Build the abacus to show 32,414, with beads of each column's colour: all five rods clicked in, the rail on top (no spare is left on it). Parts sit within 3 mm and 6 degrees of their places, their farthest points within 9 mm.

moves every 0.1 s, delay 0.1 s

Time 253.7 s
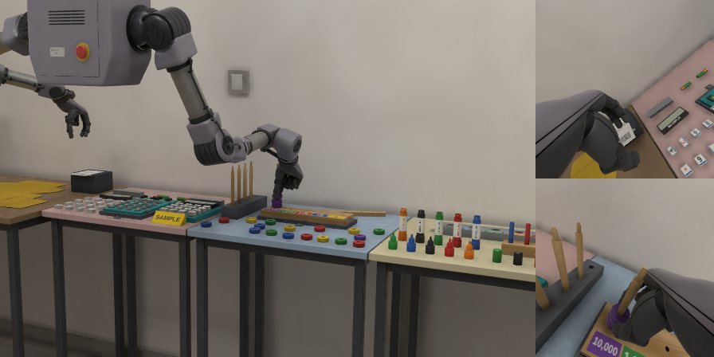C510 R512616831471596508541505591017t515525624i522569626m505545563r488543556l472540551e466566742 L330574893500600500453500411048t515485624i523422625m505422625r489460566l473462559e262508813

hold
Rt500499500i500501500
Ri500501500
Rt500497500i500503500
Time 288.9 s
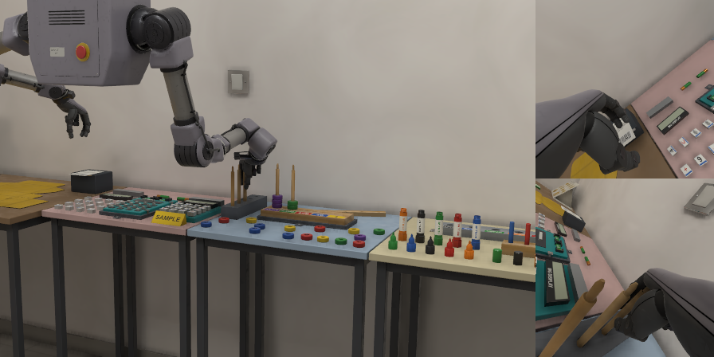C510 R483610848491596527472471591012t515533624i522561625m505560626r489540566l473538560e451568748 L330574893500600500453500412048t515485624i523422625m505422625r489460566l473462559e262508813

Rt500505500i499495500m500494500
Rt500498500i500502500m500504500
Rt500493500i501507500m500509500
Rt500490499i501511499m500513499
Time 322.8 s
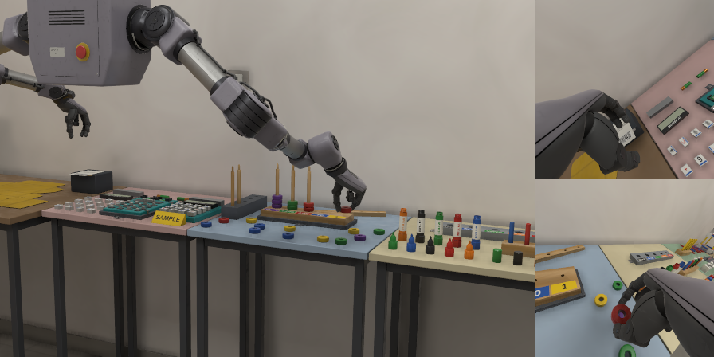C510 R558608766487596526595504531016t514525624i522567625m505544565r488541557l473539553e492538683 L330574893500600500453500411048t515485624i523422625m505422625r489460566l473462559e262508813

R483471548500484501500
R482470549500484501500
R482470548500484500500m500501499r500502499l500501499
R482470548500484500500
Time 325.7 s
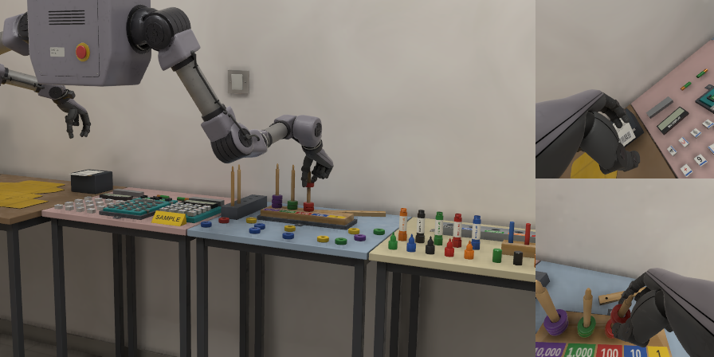C510 R536607820476596517569505572016t515525624i522567625m505545563r488543556l472540551e478562733 L330574893500600500453500411048t515485624i523422625m505422625r489460566l473462559e262508813

R500528500
R500518500t503513497i499487496
R500509500t501504499i500496499
Rt500499500i500501500
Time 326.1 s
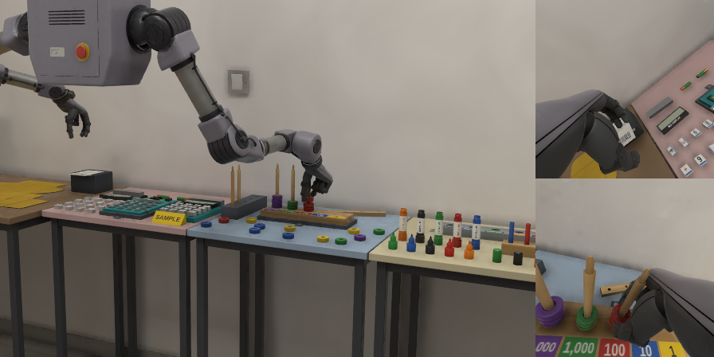C510 R536616820476596517569505572017t515524624i522568625m505545563r488543556l472540551e476562735 L330574893500600500453500411048t515485624i523422625m505422625r489460566l473462559e262508813

hold
R500500500t500499500
Ri500501500
Rt500497500i500503500
R501499499t500498500i500502500
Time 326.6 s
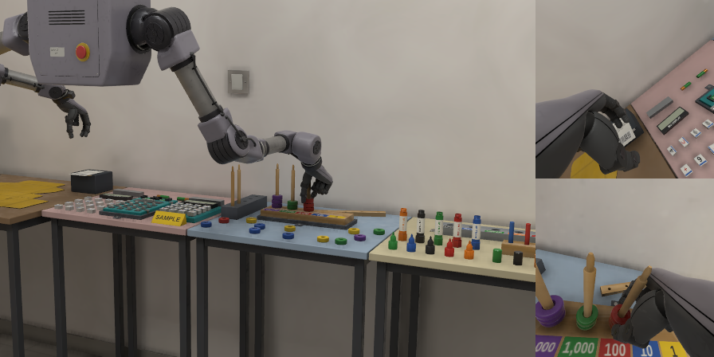C510 R536616820476596517569505572021t515522624i523570626m505545563r488543556l472540551e476562735 L330574893500600500453500411048t515485624i523422625m505422625r489460566l473462559e262508813

R504495496t500496500i500504500m500500502r500499502l500499501
R508490490t500496500i500504500m500499506r500499505l500499504
R511484480500497500500r500499505l501498505
R510480469500494500500i500502500m500500506r500499505l500498505
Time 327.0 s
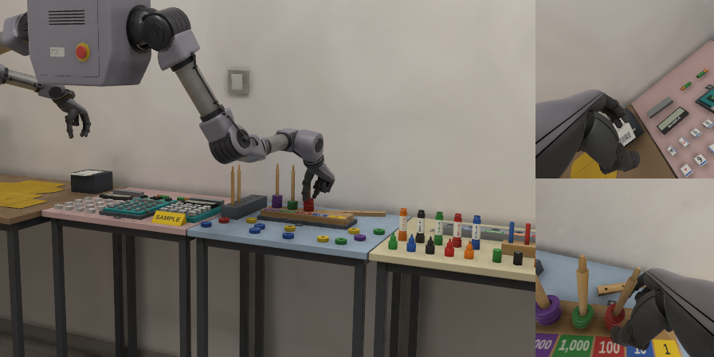C510 R539612816476596516568505573027t515518624i523575626m505544568r488542560l473538555e479561730 L330574893500600500453500412048t515485624i523422625m505422625r489460566l473462559e262508813

R498485458500489500500m500500506r500499505l500499504
R483493454500484501500r500499504l500500503
R469500461500481501500r500499503
R461503474500482501500m500500501r500499502
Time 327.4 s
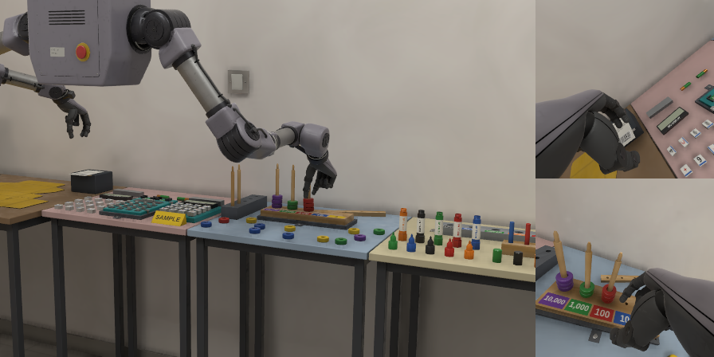C510 R534608798474596511552505585028t515517624i523576626m505544573r489541565l473538559e485556708 L331574892500600500453500412048t515485624i523422625m505422625r489460566l473462559e262508813

R452507492500483501500m500500501
R446510507500486501500
R443511516500487501500
R445511517500488500500
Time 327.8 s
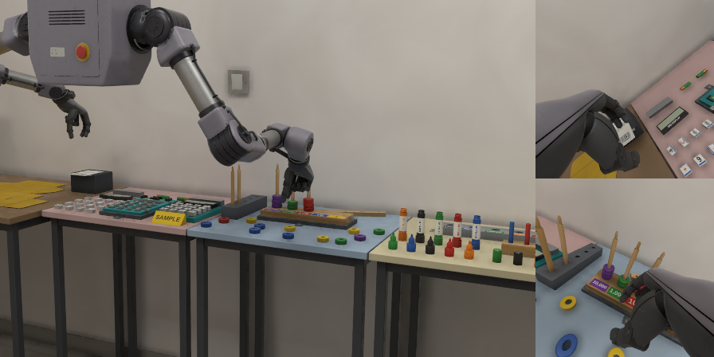C510 R513612798471596505533505594028t515517624i523576626m505544574r489540566l473538559e475561704 L330574893500600500453500411048t515485624i523422625m505422625r489460566l473462559e262508813

R445511518500488500500
R445512518500488501500
R445512519500488501500
R448513516500489500500
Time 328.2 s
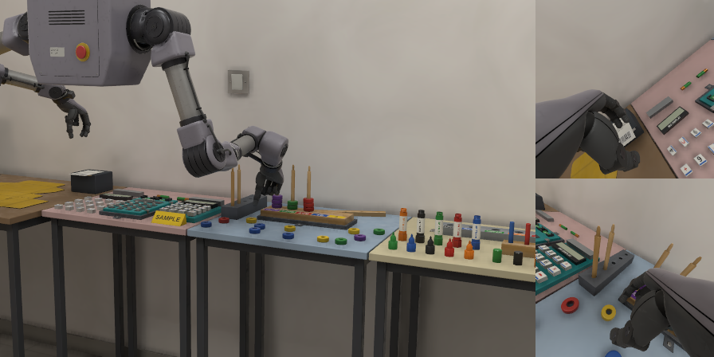C510 R492616805471596501519505598028t515517624i523576626m505544574r489540566l473538559e462568711 L330574893500600500453500411048t515485624i523422625m505422625r489460566l473462559e262508813

R449518512500491500500
R454522506500494500500
R467520502
R481515499500499500500
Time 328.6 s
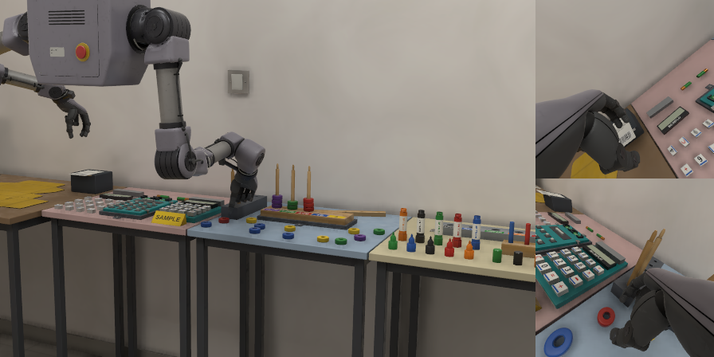C510 R472624809471596497507505600028t515517624i523576626m505544574r489540566l473538559e442572720 L330574893500600500453500411048t515485624i523422625m505422625r489460566l473462559e262508813

R493508499
R498503499
hold
hold
hold
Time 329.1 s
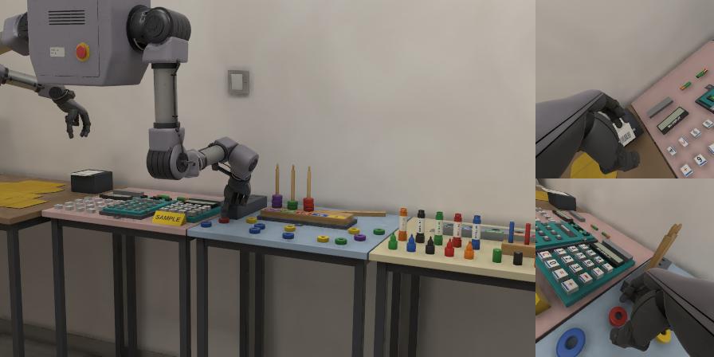C510 R469627809471596497507505600028t515517624i523576626m505544574r489540566l473538559e436573720 L330574893500600500453500411048t515485624i523422625m505422625r489460566l473462559e262508813

R500504501t500502500i500498500
R500509502t500504500i499496500
R500512502t500501500i500499500
R500511501t500504500i500497500
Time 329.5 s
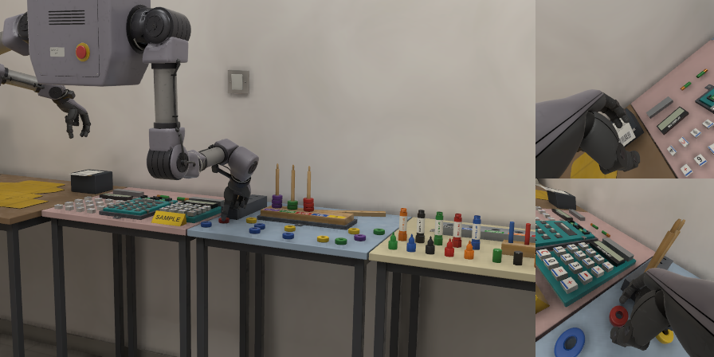C510 R469629809471596497507505600024t515519624i523573626m505544574r489540566l473538559e437573721 L330574893500600500453500411048t515485624i523422625m505422625r489460566l473462559e262508813

R500507500t500504500i499495500
hold
Rt500504500i499495500
Rt500504500i499494500
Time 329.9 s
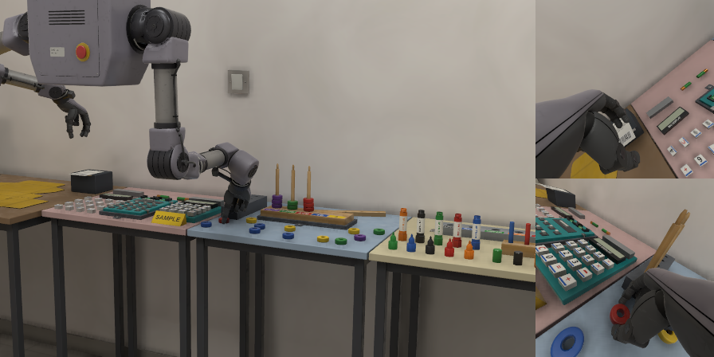C510 R469631810471596498507505600019t515523624i522569626m505544574r489540566l473538559e437573722 L330574893500600500453500412048t515485624i523422625m505422625r489460566l473462559e262508813

R500499499t500502499i500496499
R500493499t501508498i499490497m500500498r500500498l500500499
R502485500t502515496i499486495m500500497r500500497l500500497
R512474502t501510498i499492498m500500497
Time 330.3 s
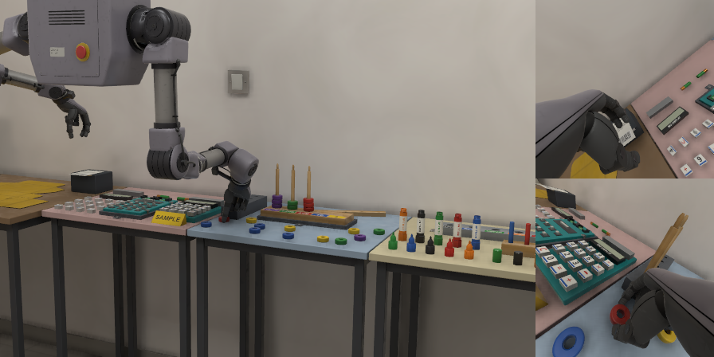C510 R469628809471596497507505600017t515523624i522567625m505544573r489540564l473538558e437573721 L330574893500600500453500411048t515485624i523422625m505422625r489460566l473462559e262508813

R523466504t501508499i499494499m500500497r500500497
R535463506m500500497r500500497l500500498
R542464508t502507499m500500497l500500498
R545466508m500500497r500500497l500500498
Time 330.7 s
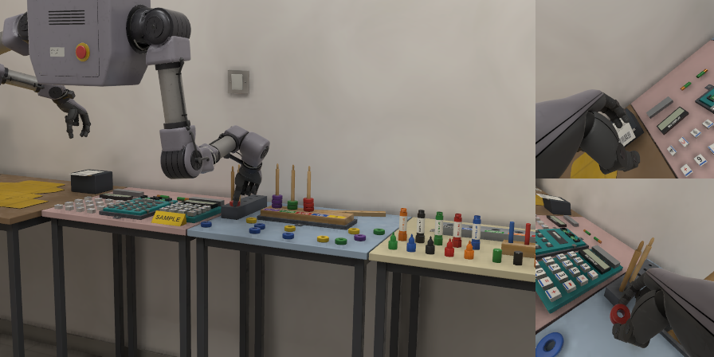C510 R480616811471596497507505600017t514524624i522568626m505544569r489540561l473538555e446572721 L330574893500600500453500412048t515485624i523422625m505422625r489460566l473462559e262508813

R545466508500500501500m500500497l500501498
R545465508
R545465508m500500497r500501498l500501498
R545466508
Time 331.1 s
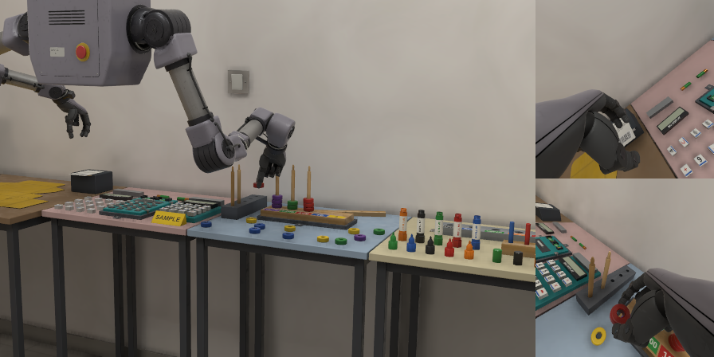C510 R501599815470595497507505600017t515524624i522568626m505544566r489540558l473539553e472565725 L331574893500600500453500412048t515485624i523422625m505422625r489460566l473462559e262508813

R546466508
R548468508m500501499r500501499l500501499
R550472508
R550481508i499492498r500501499
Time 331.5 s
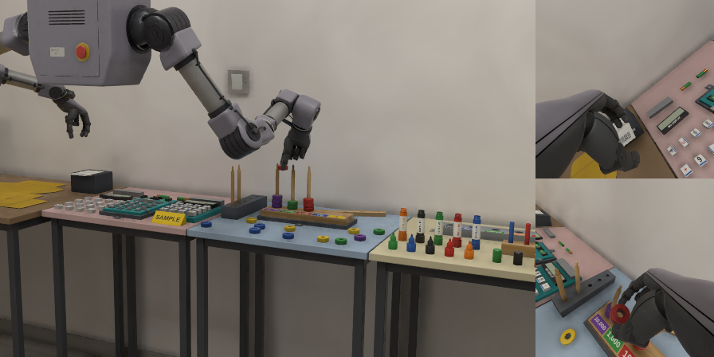C510 R521586818470595497507505600017t515524624i522568626m505545564r488542557l472539551e488555731 L331574893500600500453500412048t515485624i523422625m505422625r489460566l473462559e262508813

R548490509t501509498i499490497r500501499
R537497507t501511498i499488497m500500499
R523501504t501513497i499487496l500501500
R510502501t502515496i499486495
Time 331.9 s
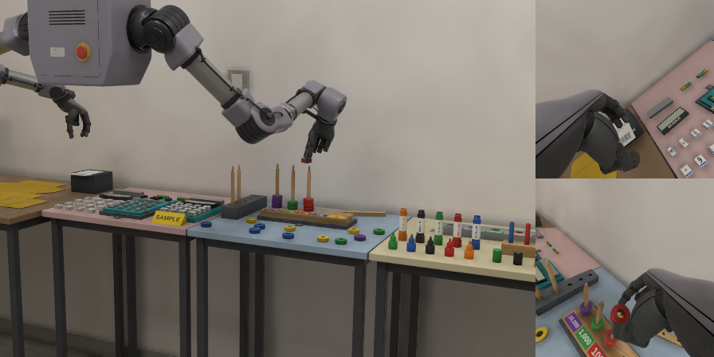C510 R536583821470595498507505600017t514524624i522567626m505545563r488543556l472540551e494548739 L331574893500600500453500411048t515485624i523422625m505422625r489460566l473462559e262508813

R503501500t503517496i499484495
Rt503511498i499490497
Rt503506499i500494499
hold
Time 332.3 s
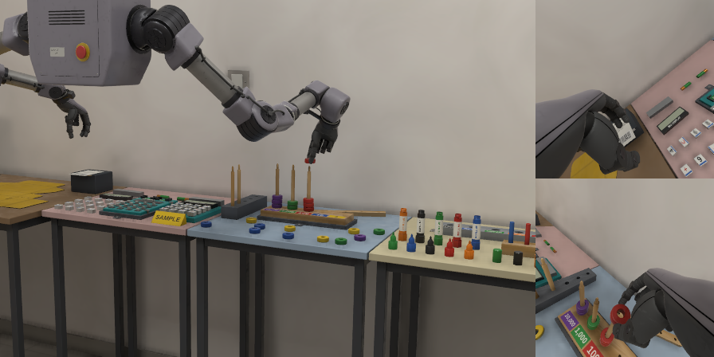C510 R538584821470595497507505600017t514524624i522567625m505545563r488543556l472541551e495547741 L330574893500600500453500411048t515485624i523422625m505422625r489460566l473462559e262508813

Rm500500501
Rt501507499
hold
R500501500
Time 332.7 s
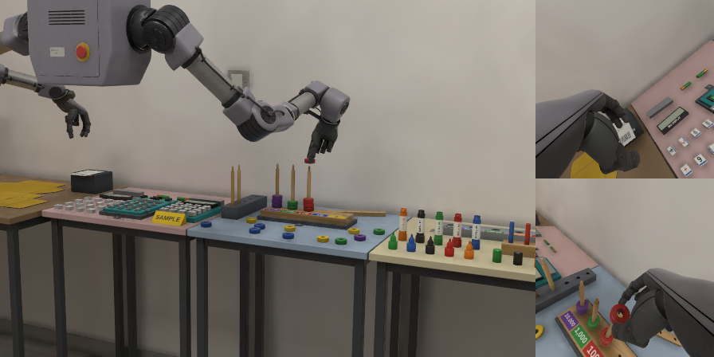C510 R538584821470596497507505600018t515524624i522568626m505545563r488543556l472541551e495547741 L330574893500600500453500411048t515485624i523422625m505422625r489460566l473462559e262508813

R499506500
R499512499
R499518499
R499523500
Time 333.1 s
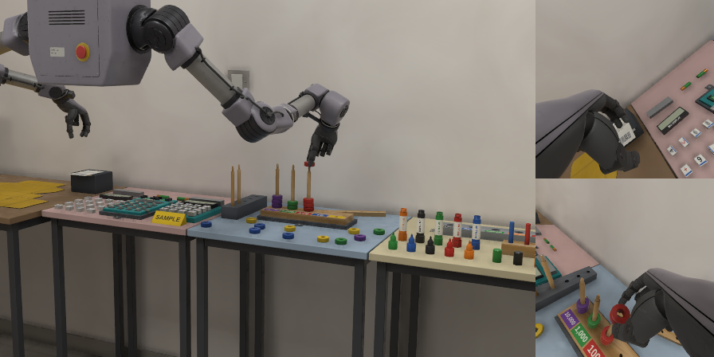C510 R537588820470595497507505600017t515524624i522568626m505545564r488543556l472541551e494548741 L330574893500600500453500411048t515485624i523422625m505422625r489460566l473462559e262508813

R499529500
R500533500
R500539500
R500541500i500492498
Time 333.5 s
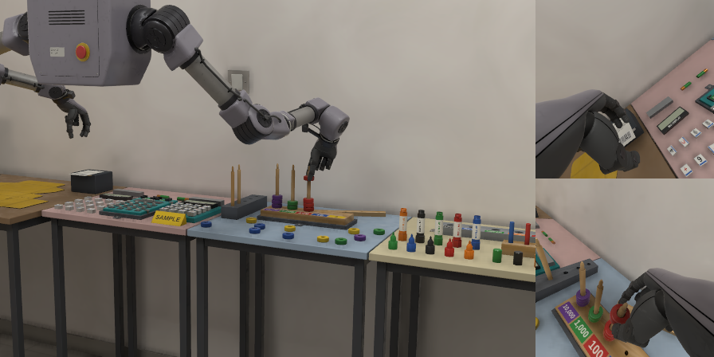C510 R537602820470595497507505600017t515524624i522568626m505545564r488543556l472541551e492550744 L330574893500600500453500411048t515485624i523422625m505422625r489460566l473462559e262508813

R500534500t501510498i499490497
R500522500t501508498i500492498
R500511500t501503500i500498500
Rt501500500i500501500
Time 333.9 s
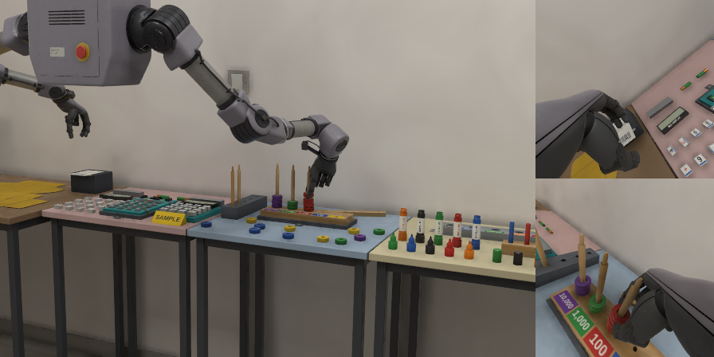C510 R537612820470595497507505600018t515524624i522568626m505545564r488543556l472541551e490549748 L330574893500600500453500411048t515485624i523422625m505422625r489460566l473462559e262508813

Rt500499500i500501500
Rt500499500i500501500
Rt500499500i500501500
Rt500497500i500503500
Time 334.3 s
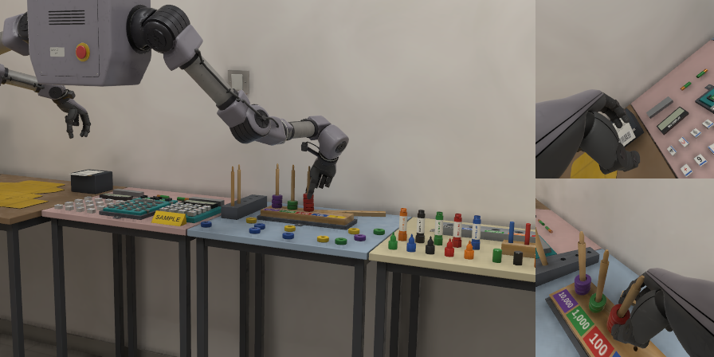C510 R537613820470596497507505600020t515522624i522570626m505545564r488543556l472541551e490550748 L330574893500600500453500411048t515485624i523422625m505422625r489460566l473462559e262508813

hold
Rt500498500m500499503r500499503l500499502
R502499500i500502500m500500506r500498506l500499504
R506495499t500497500i500504500m500500506r500497507l500499504
R512488498t500493500i501508500m500500506r500499506l500499504
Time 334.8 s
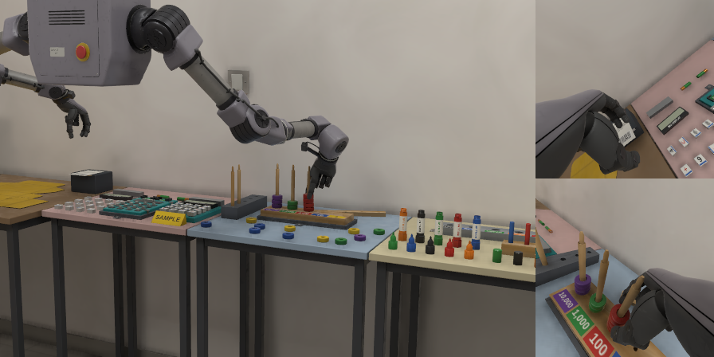C510 R537612820470595497507505600024t515520624i523573626m505544568r488541560l472540554e491549748 L330574893500600500453500412048t515485624i523422625m505422625r489460566l473462559e262508813

R519480497t500490500i501510500m500499505r500500504l500499504
R523477496r500500503l500499503
R520481497m500500502l500499502
R513488498l500499501
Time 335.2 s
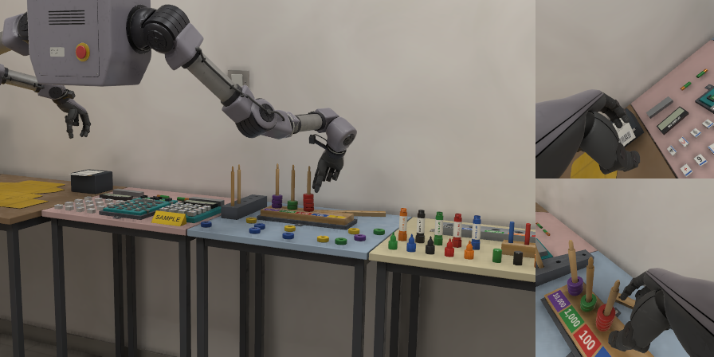C510 R545604819471596498507505600038t515510624i524583626m505543573r489540565l473538558e496543750 L331574893500600500453500412048t515485624i523422625m505422625r489460566l473462559e262508813

R505494499
hold
hold
hold
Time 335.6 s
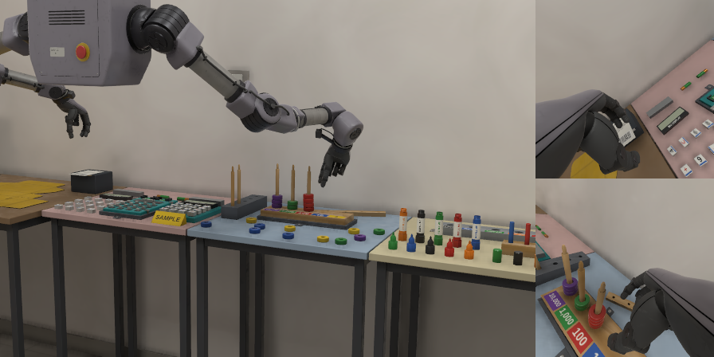C510 R548602819470595497507505600039t515509624i524583626m505544574r489540566l473538559e497542750 L330574893500600500453500411048t515485624i523422625m505422625r489460566l473462559e262508813

Rt500499500i500502500m500500502
Rt500494501i501508501m500502516
Rt500486500i501514500m500516537
Rt500482499i501515500m500548547
Rt501485498i501514498m500558534
Rm500543513
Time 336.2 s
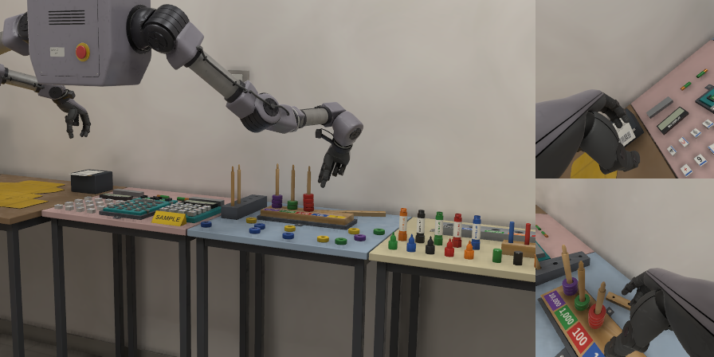C510 R548602819470596497507505600077t515493624i525600626m505572620r489540566l473538559e497542750 L330574893500600500453500411048t515485624i523422625m505422625r489460566l473462559e262508813

Rm500523501
hold
Ri500499500m500499500
R500495500501499499500t500503501i500496501m500492500
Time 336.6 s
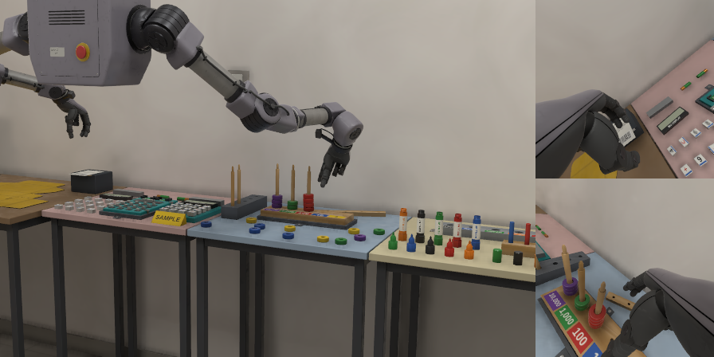C510 R547602819470595497507505600096t515488623i526605625m505606626r489540566l473538559e497542750 L330574893500600500453500411048t515485624i523422625m505422625r489460566l473462559e262508813

R499488500502498499500t500507501i499493501m500489500
R496476500504496497500t500510501i499491500m500489500
R491464501506495496500t499511500i499490500m500489500
R479462504508493495500t499510500i499490500m500489500
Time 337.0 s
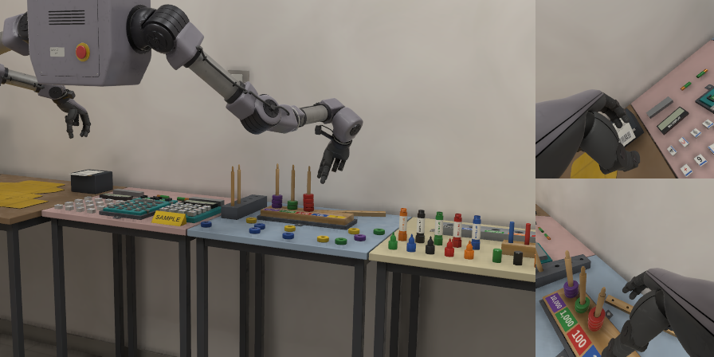C510 R547595819474597500503501600083t516497624i525596626m505593625r489540566l473538559e497544744 L331574893500600500453500412048t515485624i523422625m505422625r489460566l473462559e262508813

R466467508509491494500t500510500i499490500m500489500
R454480511509491494500t500511500i499489500m500489500
R448490512509492495500t500512500i499489500m500489500
R446497513508493496500t500511500i499489500m500489500
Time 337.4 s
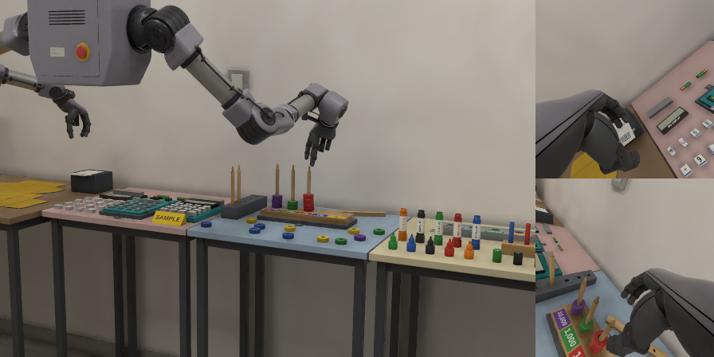C510 R532583823482598510491489599057t515509624i524583625m505579626r489540566l473538559e492552733 L331574893500600500453500412048t515485624i523422625m505422625r489460566l473462559e262508813

R446500513508493496500t500510500i499489500m500489500
R446500514508493496500t500510500i499489500m500495500
R445501513508493495500t500510500i499494500m500496500
R445501514507493496500t500499500i500499500
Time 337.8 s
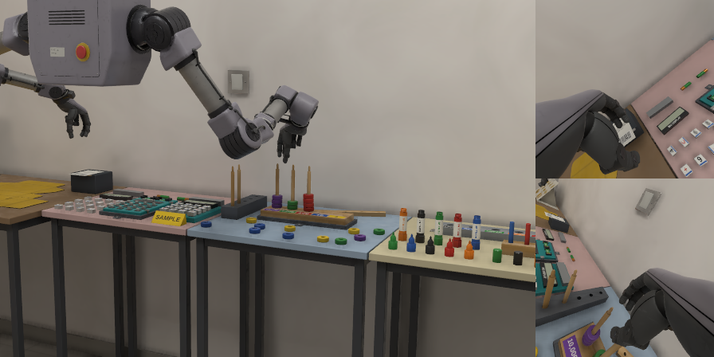C510 R510583829488597519480479596032t515522624i522569626m505568626r489540566l473538559e478562731 L330574893500600500453500411048t515485624i523422625m505422625r489460566l473462559e262508813

R446502514507494496500t500504499i500496499m500495499r500500499
R450503513505496497500t500501500i500498500m500499500r500500501
R453505511502497499500m500499500r500500501
R462505510501498500500t501508499i500497499m500497499r500500499l500500499
